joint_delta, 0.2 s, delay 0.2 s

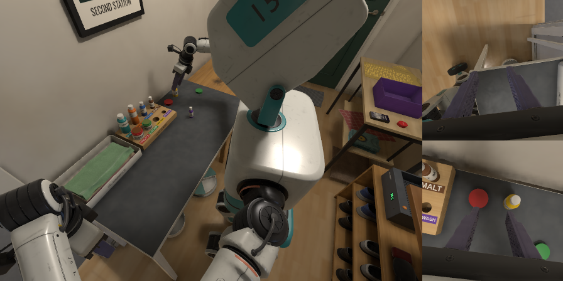R joints 109 77 -106 95 85 -72 27, 523 -483 112, 37 -5 -93, -14 -99 0, 49. L joints 105 67 -86 107 -79 105 -62, 413 342 180, 1 0 -100, 97 -23 1, 52. Torso joints 343. Base. Camera 137 394 728, 12 -65 -75, -97 -24 5

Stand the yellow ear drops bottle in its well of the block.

R469465489380514542463500 L499500500501500499500500 B500500500
